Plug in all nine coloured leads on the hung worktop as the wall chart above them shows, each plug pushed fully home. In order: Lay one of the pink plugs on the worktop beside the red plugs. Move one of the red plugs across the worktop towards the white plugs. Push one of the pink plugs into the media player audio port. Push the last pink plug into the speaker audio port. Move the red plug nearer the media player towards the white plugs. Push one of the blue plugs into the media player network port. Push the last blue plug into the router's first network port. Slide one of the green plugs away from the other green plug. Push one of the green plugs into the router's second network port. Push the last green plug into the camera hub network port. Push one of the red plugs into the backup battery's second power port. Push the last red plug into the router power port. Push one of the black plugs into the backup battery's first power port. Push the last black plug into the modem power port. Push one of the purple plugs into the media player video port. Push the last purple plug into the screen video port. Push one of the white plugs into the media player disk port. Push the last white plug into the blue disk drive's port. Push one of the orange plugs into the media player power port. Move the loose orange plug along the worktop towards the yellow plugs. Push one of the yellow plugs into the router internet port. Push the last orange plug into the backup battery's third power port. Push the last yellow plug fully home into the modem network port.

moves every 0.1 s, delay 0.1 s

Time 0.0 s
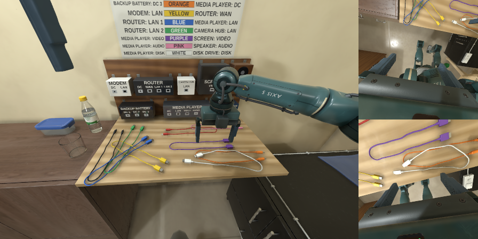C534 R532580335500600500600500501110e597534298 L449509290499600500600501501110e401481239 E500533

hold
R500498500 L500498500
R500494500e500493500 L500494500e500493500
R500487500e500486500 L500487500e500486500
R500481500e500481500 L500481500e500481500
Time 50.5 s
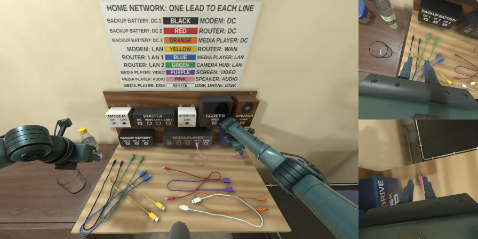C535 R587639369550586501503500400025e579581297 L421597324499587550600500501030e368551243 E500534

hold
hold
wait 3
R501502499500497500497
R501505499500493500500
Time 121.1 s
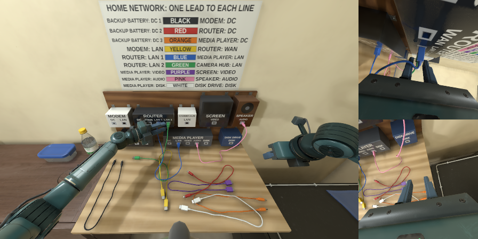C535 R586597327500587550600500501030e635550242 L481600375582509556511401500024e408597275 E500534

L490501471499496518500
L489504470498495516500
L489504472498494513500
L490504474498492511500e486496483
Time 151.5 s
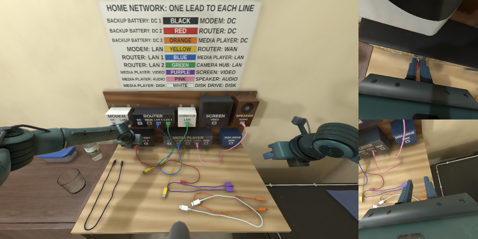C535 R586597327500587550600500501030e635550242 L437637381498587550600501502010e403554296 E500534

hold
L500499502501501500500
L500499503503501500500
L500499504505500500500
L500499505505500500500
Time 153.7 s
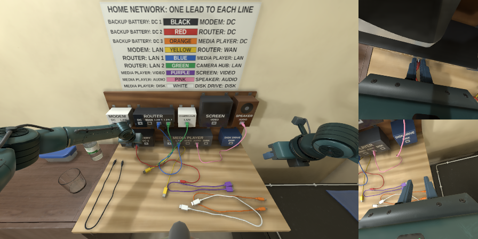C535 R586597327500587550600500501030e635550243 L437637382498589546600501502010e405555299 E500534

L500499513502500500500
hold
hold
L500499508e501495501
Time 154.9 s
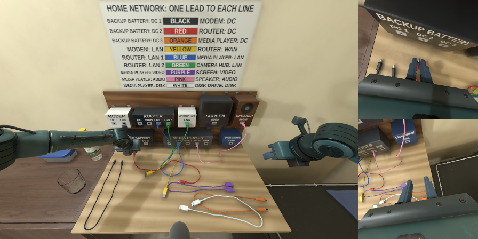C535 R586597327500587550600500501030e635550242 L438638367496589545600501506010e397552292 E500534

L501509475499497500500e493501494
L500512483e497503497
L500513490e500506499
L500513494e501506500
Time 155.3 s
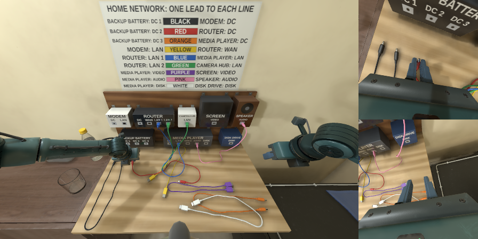C535 R586598327500587550600500501030e635550242 L438642357495589544599501510010e393553289 E500534

L500511496
hold
hold
hold
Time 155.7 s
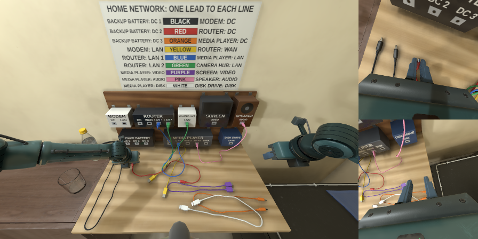C535 R586598327500587550600500501030e635550243 L438644355495589545599501510010e393554289 E500534

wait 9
L500500500500500500500
hold
hold
L500502500
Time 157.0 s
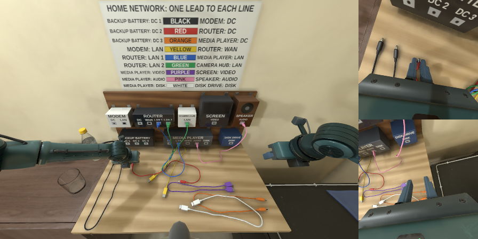C535 R586597327500587550600500501030e635550242 L438644356494589545599501510010e393554289 E500534

hold
L500500500
hold
hold
hold
L500500500
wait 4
L500501500500500500512
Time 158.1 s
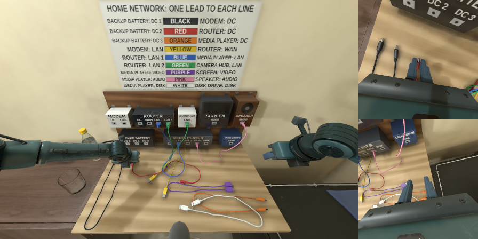C535 R586597327500587550600500501030e635550242 L438643355495589545599501510010e393554289 E500534

hold
hold
hold
L500499500
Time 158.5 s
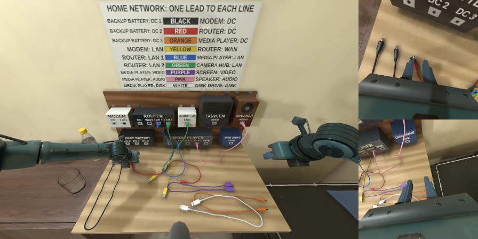C535 R586597327500587550600500501030e635550242 L438644355495589545599501510022e393554289 E500534

L500498498499500500500
L500496494
L501492487500501500500
L501492483501502500500
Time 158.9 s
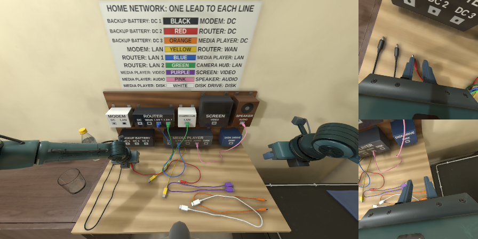C535 R586597327500587550600500501030e635550242 L438643353495590544600501510022e393553289 E500534

L501497485501503500500
L500502490
hold
hold
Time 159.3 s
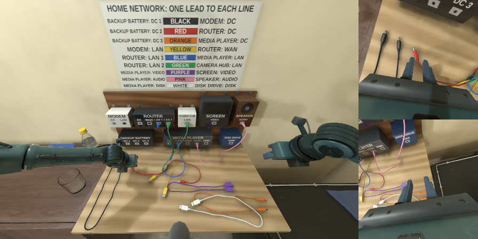C535 R586597327500587550600500501030e635550242 L438641348496589545600501507022e389553285 E500534

hold
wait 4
L499500501500496500503
L499500503500491500500
L498500504500487501500
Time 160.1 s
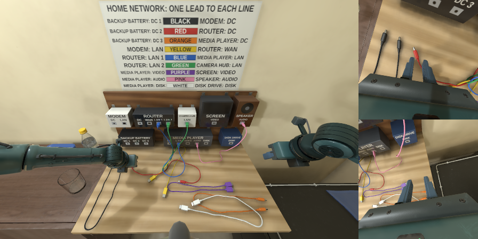C535 R586597327500587550600500501030e635550242 L438641348496589545600501508022e389553285 E500534

L498499505500484501500
L498498505500482501500e513503511
L498499505500481501500e513501511
L498499505501481501500
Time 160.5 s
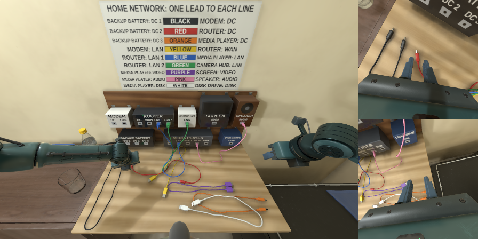C535 R586597327500587550600500501030e635550242 L437641350484589543595502531025e393555289 E500534

L498499505501482501500
L498499504500485501500
L498499502500489501500
hold
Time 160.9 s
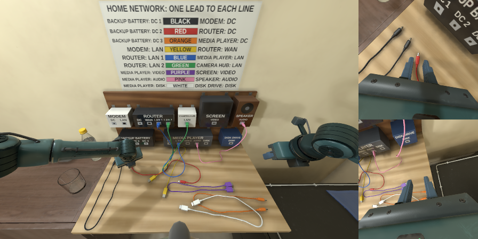C535 R586598327500587550600500501030e635550242 L436641352473589538584503554025e398556292 E500534

hold
hold
hold
L500500501
hold
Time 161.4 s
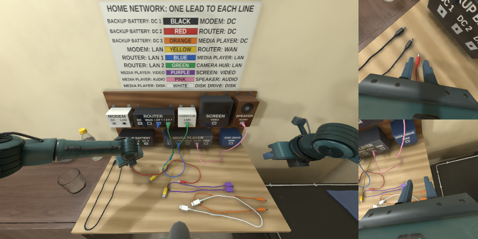C535 R586598327500587550600500501030e635550242 L436641352471588537581503558025e399556293 E500534

hold
hold
L500503499500498500497
L499507499
L499512499501499500500
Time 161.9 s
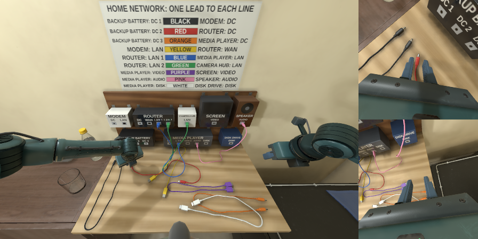C535 R586598327500587550600500501030e635550242 L436641353470588536581503559022e399557293 E500534

L500514499
L500512500
L500509500
L500507500
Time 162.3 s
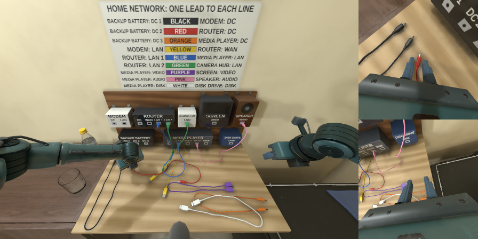C535 R586598327500587550600500501030e635550242 L436646352470588537580502560022e400560293 E500534

L500505500
L500503500
hold
hold
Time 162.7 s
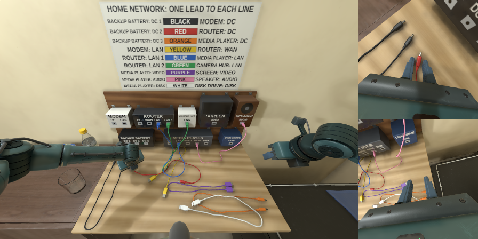C535 R586598327500587550600500501030e635550243 L436648352470588537580502560022e401561294 E500534

L500503500499500500478
hold
hold
hold
hold
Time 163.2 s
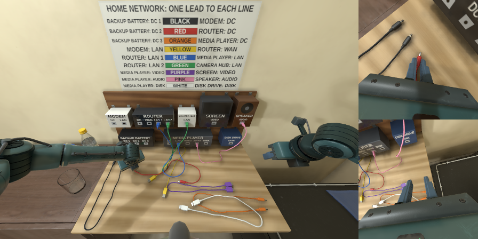C535 R586598327500587550600500501030e635550242 L436648353470588537580502559010e401561294 E500534

hold
hold
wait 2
L497497498e499494501
L497491499
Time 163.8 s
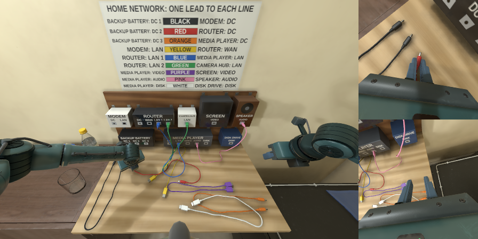C535 R586598327500587550600500501030e635550243 L437648353470588537580502560010e401561294 E500534

L500479503499502500500
L502472505498505499500
L502475509497510497500
L502485511495515496500
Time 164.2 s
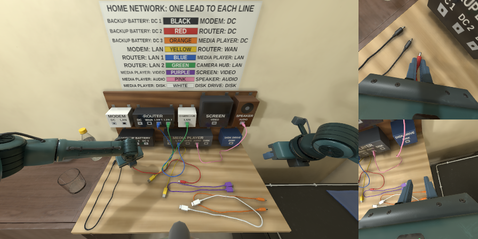C535 R586597327500587550600500501030e635550242 L436640353472589536582503557010e399556293 E500534

L502492512494517496500
L503495512495517496500e498491500
L503497511494517497500e500493501
L503498511494517497500
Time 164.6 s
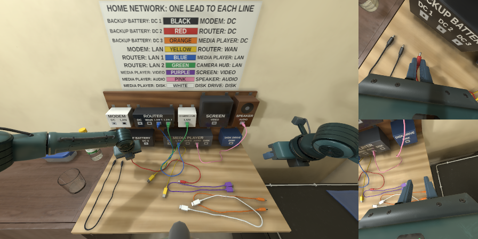C535 R586597327500587550600500501030e635550242 L437635358485593535593502536010e397552292 E500534

L503499513494517497500
L502500515494517498500
L502503519495514499500
L501507521497511500500
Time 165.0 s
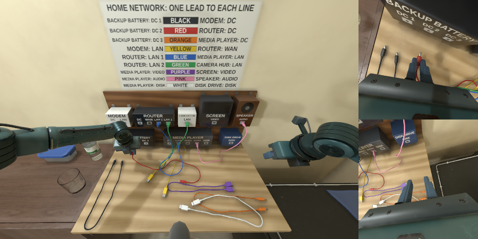C535 R586597327500587550600500501030e635550242 L438635364496596528599500512010e398552293 E500534

L500508519499506500500
L500506513500503500500
L500503507
hold
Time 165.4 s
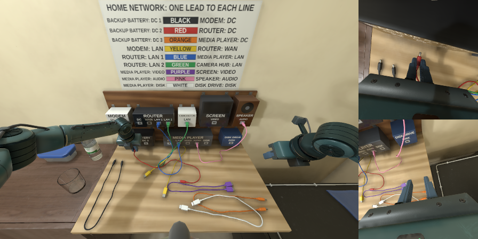C535 R586597327500587550600500501030e635550242 L438638371499597526600500502010e404555297 E500534

hold
hold
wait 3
L499499501
L499499503
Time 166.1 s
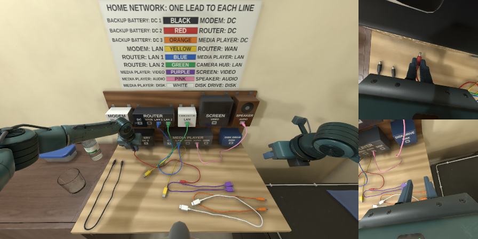C535 R586597327500587550600500501030e635550242 L438638372499597526600501502010e405555297 E500534

L498499505501500500500
L498499506502500500500
L498499506502500500500
L498499505
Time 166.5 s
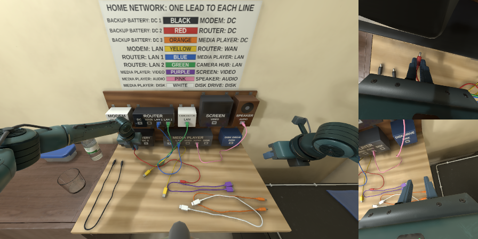C535 R586597327500587550600500501030e635550242 L437637374499596528600500502010e405555297 E500534

L498499505501500500500
L499499506
L500500506
L501501506e508499505
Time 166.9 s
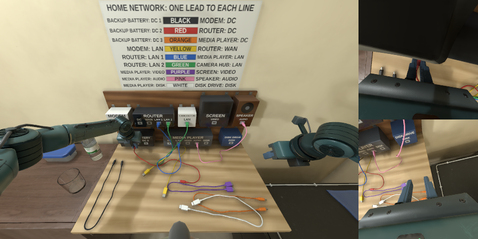C535 R586597327500587550600500501030e635550242 L437637376499596529600500502010e406556298 E500534

L500500506
L500500507
L500500508
L500500510
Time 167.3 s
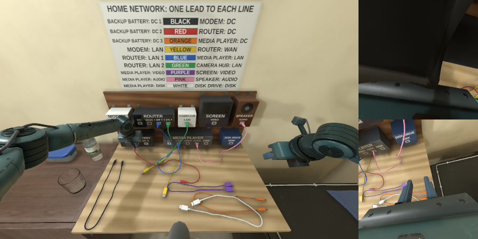C535 R586597327500587550600500501030e635550243 L437638378499596528600501502010e408556299 E500534

L500500511
L500501512
L500500511
L500501513
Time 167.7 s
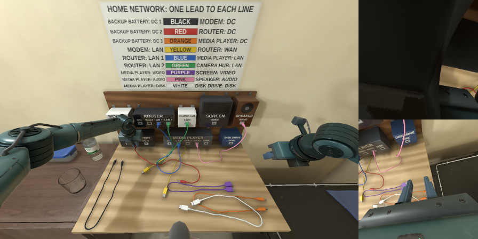C535 R586597327500587550600500501030e635550243 L437638380499596527600501502010e410557301 E500534

hold
L500501502502500500500
hold
hold
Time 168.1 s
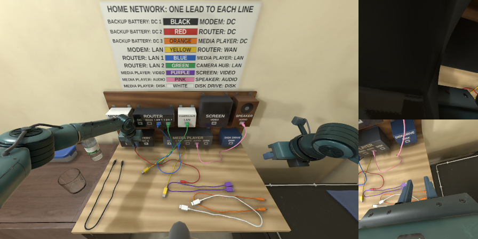C535 R586597327500587550600500501030e635550242 L437638379499596527600501501010e411557300 E500534

hold
hold
hold
L500501501500500500500
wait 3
L500500500
hold
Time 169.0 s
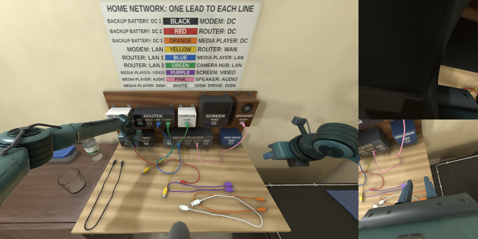C535 R586597327500587550600500501030e635550243 L437638379499596527600501501010e410557300 E500534

hold
hold
L500500500500500500512
hold
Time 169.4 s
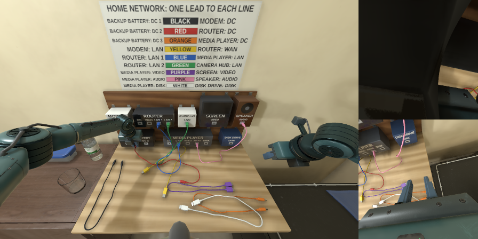C535 R586597327500587550600500501030e635550242 L437638379499596527600501501010e410557300 E500534

hold
hold
L500499500
L500495498501500500500
L500488493502500499500
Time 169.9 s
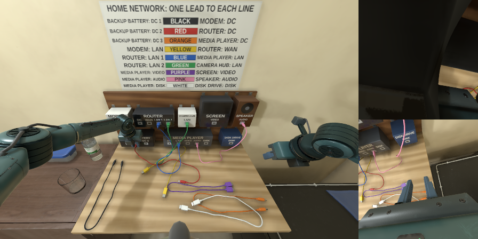C535 R586597327500587550600500501030e635550242 L437637379499596527600501501022e410557300 E500534

L500477485
L500469477
L500463470
L501462464500499500503e470474480
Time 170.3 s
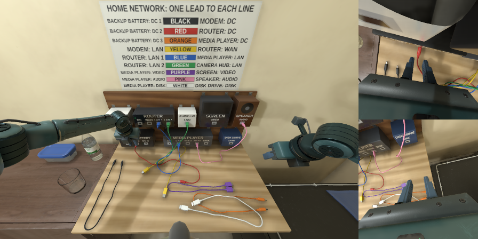C535 R586597327500587550600500501030e635550242 L437627372499596529600500501022e402551296 E500534

L503468457500498501500
L507478455500496501500
L517491464500490501500
L527500475501484501500
